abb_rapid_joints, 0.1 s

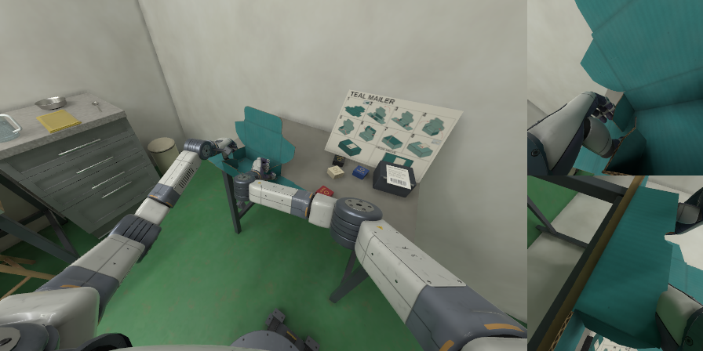R joints 64 -5 -89 62 -7 -82 20, 687 31 837, 54 -75 -38, 81 58 -1, 0, tips 17 36 106, 20 50 107, 6 46 62, -10 43 56, -22 41 51. L joints 46 25 -27 69 40 -46 6, 767 226 844, 32 -20 -93, -93 14 -35, 43, tips 15 -19 124, 21 -77 125, 4 -76 125, -12 -76 122, -28 -78 109. Torso joints 625. Base. Head 6 44. Camera 127 9 1341, 72 8 -69, 11 -99 0
T_ROB_R: MoveAbsJ [64.4,-5.0,-88.6,62.4,-6.9,-81.9,19.7], vmax, fine, tool0;
T_ROB_R: g_MoveTo 0.0;
T_ROB_R: Set_thumb [17.0,35.8,106.2];
T_ROB_R: Set_index [19.6,49.7,107.4];
T_ROB_R: Set_middle [6.4,45.5,61.8];
T_ROB_R: Set_ring [-9.8,42.9,55.6];
T_ROB_R: Set_little [-21.7,41.4,51.0];
T_ROB_L: MoveAbsJ [45.7,24.5,-26.7,68.9,40.2,-46.4,6.0], vmax, fine, tool0;
T_ROB_L: g_MoveTo 43.0;
T_ROB_L: Set_thumb [14.8,-18.7,123.9];
T_ROB_L: Set_index [20.9,-77.4,125.3];
T_ROB_L: Set_middle [4.3,-76.1,125.4];
T_ROB_L: Set_ring [-12.4,-76.3,121.8];
T_ROB_L: Set_little [-27.6,-78.2,109.4];
Set_torso [624.5];
Set_base [0.0,0.0,0.0];
Set_head [6.4,43.6];

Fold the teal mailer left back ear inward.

T_ROB_R: MoveAbsJ [63.7,-6.2,-90.5,58.5,-9.0,-81.3,21.0], vmax, fine, tool0;
T_ROB_R: Set_thumb [19.8,54.8,94.2];
T_ROB_R: Set_index [23.5,34.1,94.6];
T_ROB_R: Set_middle [6.5,45.2,62.3];
T_ROB_R: Set_ring [-10.0,42.8,55.5];
T_ROB_R: Set_little [-21.1,40.7,51.6];
T_ROB_L: MoveAbsJ [42.9,23.3,-27.1,75.7,33.0,-50.6,14.4], vmax, fine, tool0;
T_ROB_L: g_MoveTo 42.4;
T_ROB_L: Set_thumb [14.8,-17.7,124.9];
T_ROB_L: Set_index [20.9,-74.4,125.3];
T_ROB_L: Set_middle [4.3,-75.9,125.3];
T_ROB_L: Set_ring [-12.3,-76.4,121.8];
T_ROB_L: Set_little [-28.0,-78.4,109.4];
Set_base [0.1,-0.1,0.0];
Set_head [6.4,43.5];
